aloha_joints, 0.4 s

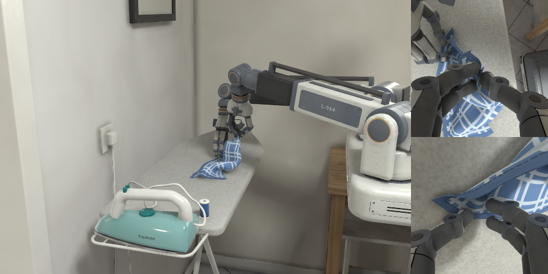R joints 19 86 175 21 -92 -105, 619 -280 902, 3 36 -93, 7 93 37, 14, tips 0 -16 145, 12 15 147, -12 15 147. L joints -32 97 129 16 -82 17, 530 -209 1010, 7 -36 -93, -96 23 -16, 0, tips 0 8 144, 12 -7 146, -12 -9 146. Torso joints 659. Camera 209 1355 1451, 27 -92 -28, -96 -28 0
[-0.562, 1.696, 0.129, 0.275, -1.431, 0.300, 0.00, 0.000, 0.008, 0.144, 0.012, -0.007, 0.146, -0.012, -0.009, 0.146, 0.340, 1.506, 0.175, 0.362, -1.601, -1.841, 0.11, 0.000, -0.016, 0.145, 0.012, 0.015, 0.147, -0.012, 0.015, 0.147, 0.659]

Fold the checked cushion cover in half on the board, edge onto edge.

[-0.562, 1.696, 0.129, 0.275, -1.432, 0.300, 0.00, 0.000, -0.004, 0.139, 0.012, 0.002, 0.142, -0.012, 0.002, 0.142, 0.250, 1.523, 0.169, 0.153, -1.550, -1.819, 0.12, 0.000, -0.018, 0.146, 0.012, 0.015, 0.147, -0.012, 0.015, 0.147, 0.659]
